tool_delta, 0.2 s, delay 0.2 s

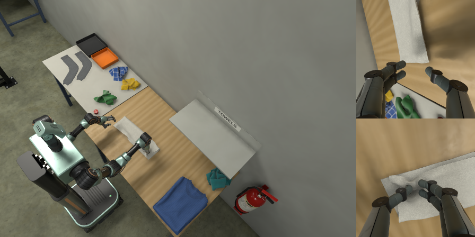R -80 1909 800, -2 100 2, -56 -3 83, 11, tips 0 -15 146, 12 13 146, -12 14 146. L -381 1863 1020, 54 77 33, -65 64 -41, 40, tips 0 29 146, 12 -28 147, -12 -28 147. Base. Camera 1944, 9 86 50, 99 -10 0

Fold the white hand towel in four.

R500500508500500500501t500500500i500500501m500501501 L500500500500500500501t500500500i500500500m500500500 B500500500
